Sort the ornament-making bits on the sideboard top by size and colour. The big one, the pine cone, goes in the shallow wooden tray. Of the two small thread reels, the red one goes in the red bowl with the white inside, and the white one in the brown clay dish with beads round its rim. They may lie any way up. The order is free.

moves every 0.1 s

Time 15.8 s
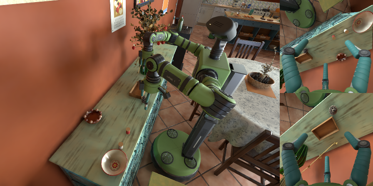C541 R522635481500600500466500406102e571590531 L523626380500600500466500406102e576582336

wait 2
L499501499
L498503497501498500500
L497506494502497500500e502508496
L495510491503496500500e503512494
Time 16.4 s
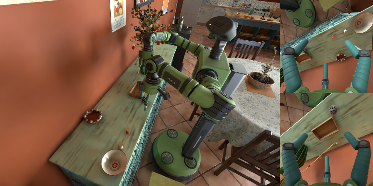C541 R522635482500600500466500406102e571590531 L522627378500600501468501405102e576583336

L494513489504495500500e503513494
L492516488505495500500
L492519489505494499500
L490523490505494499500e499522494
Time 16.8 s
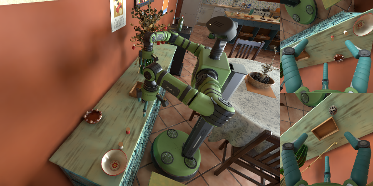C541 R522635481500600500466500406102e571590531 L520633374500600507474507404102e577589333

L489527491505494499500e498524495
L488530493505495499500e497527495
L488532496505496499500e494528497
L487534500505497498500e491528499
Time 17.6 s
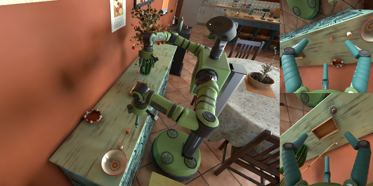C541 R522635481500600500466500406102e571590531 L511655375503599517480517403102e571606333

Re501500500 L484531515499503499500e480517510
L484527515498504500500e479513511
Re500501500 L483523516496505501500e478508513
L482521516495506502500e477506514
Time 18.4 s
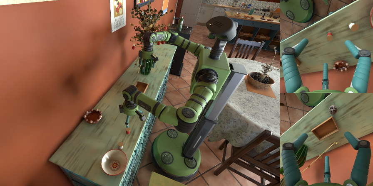C541 R522635481500600500466500406102e571590531 L499669383503600507470507405102e557612341

L489504505494504503500e488496509
L490503503495503503500e490495507
L492502502496502502500
hold
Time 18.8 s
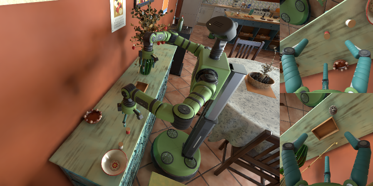C541 R522635482500600500466500406102e571590531 L496670384500600501467501406102e554610344

L498500500499501501500
L499500500
hold
hold
R511497495 L500511500500500500469
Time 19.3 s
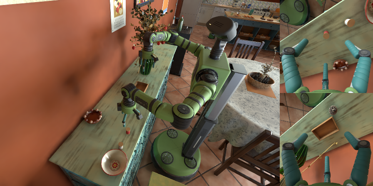C541 R522635481500600500466500406102e571590531 L496670384500600500466500406102e553610344

R523494488 L500524500
R539489480 L501540500
R549487475 L501547500
R556485473 L501546500500500500500
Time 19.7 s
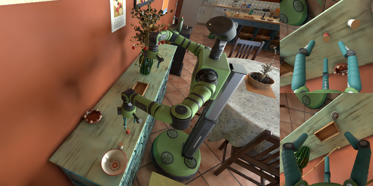C541 R533632476499600500466499406102e572588533 L496681384500600500466500406071e553613345

R560484474 L500539500
R562484477e509481503 L500525500
R563484481 L500512500500500500500
R564484486
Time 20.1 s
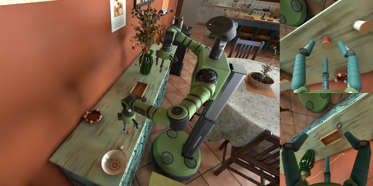C541 R551627469499600500466499406102e575582535 L496691384500600500466500406071e551616346

R563485491
R555487497
R543490502
R526494503
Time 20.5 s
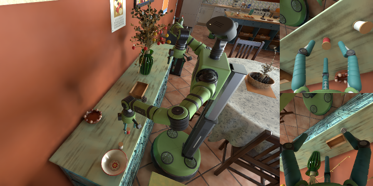C541 R573622468499600500466499406102e579577536 L496691384500600500466500406071e551616346

R512497502
hold
hold
hold
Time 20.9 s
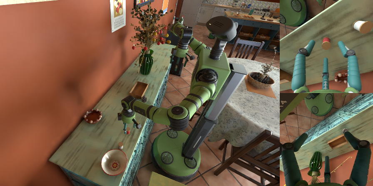C541 R576621468500600500466500406102e580576537 L496691384500600500466500406071e551616346

hold
hold
hold
L500507500
L500515500
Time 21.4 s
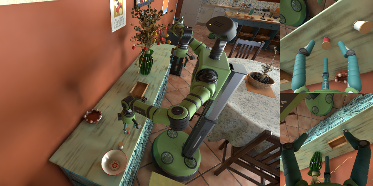C541 R576621468500600500466500406102e580576537 L496692384500600500466500406071e551616346

L501522500
L500523500e495503505
L500519500
L500514500
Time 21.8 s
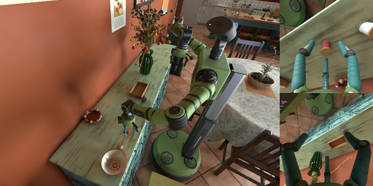C541 R576621468500600500466500406102e580576537 L496699384500600500466500406071e550617347

L500507500
L501504500
hold
L500500500500500500460
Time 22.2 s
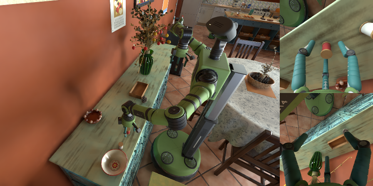C541 R576621468500600500466500406102e580576537 L496701384500600500466500406071e550618348

L500500500500500500460
L500500500500500500460
L500500500500500500460
L500500500500500500470
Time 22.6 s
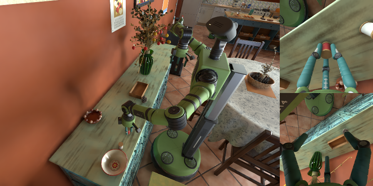C541 R576621468500600500466500406102e580576537 L496701384500600500466500406028e550618348

hold
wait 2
L500488499
L499474497
L496459487499500501500
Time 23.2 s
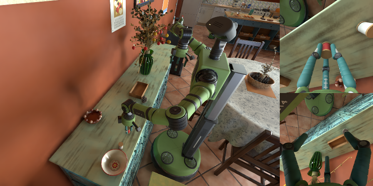C541 R576621468500600500466500406102e580576537 L496696384500600500466500406027e550617347

L492454475
L488457459498500501500
L484464449498500501500
L482474440498500502500
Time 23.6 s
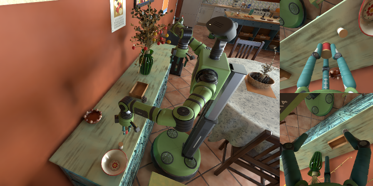C541 R577621468500600500466500406102e580576537 L493683373499600498466498406027e555613343

L480482437497500502500
L480489435497500503500
L480494435497500503500
L481499436497500503500
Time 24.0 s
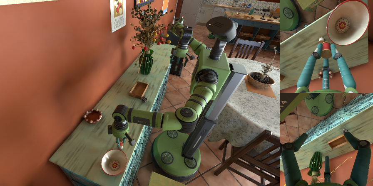C541 R576621468500600500466500406102e580576537 L486677348496600496466495406027e557612341

L481504439
L485510450497500502500
L488514463e487503510
L493511480
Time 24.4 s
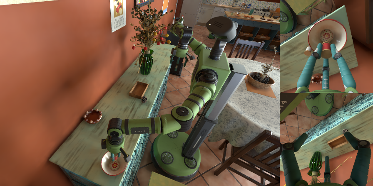C541 R576621468500600500466500406102e580576537 L482681331495600493466492406027e554613344

L496506491
hold
hold
hold
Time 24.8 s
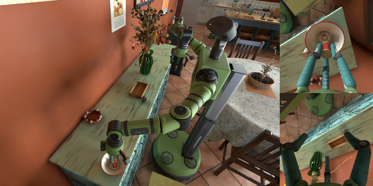C541 R576621468500600500466500406102e579576537 L481681330494600493466491406027e553613345

L500508500
L500517500501499499500
L500527501
L500531501
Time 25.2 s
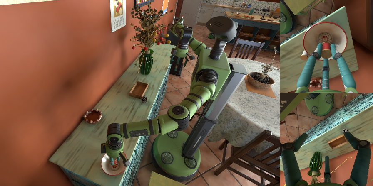C541 R576621468500600500466500406102e580576537 L481687330495600494467492406027e551615346

L500531501
L500528500
L500522500
L500516499
